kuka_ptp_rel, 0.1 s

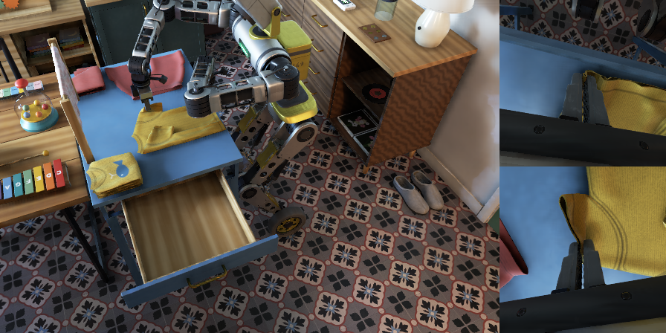R joints 98 26 -110 86 -84 77 -124, 490 -127 820, 0 -7 -100, -4 100 -7, 5. L joints 88 0 -102 114 81 -75 118, 246 -81 800, 0 -9 -100, -4 100 -9, 4. Torso joints 323. Base. Camera 569 1227 1949, -24 -61 -76, -93 36 0

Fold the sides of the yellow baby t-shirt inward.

R: PTP_REL {A1 0.68, A2 -1.76, A3 0.21, A4 -0.76, A5 0.43, A6 1.48, A7 0.98}
R: GRIP(6.7)
L: PTP_REL {A1 -0.11, A2 1.10, A3 0.24, A4 0.95, A5 -0.63, A6 0.75, A7 -0.06}
L: GRIP(6.1)
